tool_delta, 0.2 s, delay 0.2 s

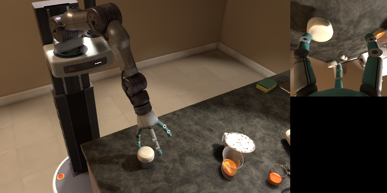R 41 678 620, 32 88 -34, 88 -42 -24, 119, tips 0 -69 123, 59 34 123, -59 34 123. Camera 1696, 0 60 80, 100 -1 0

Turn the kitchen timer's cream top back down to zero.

R470493500500497578500t500500500
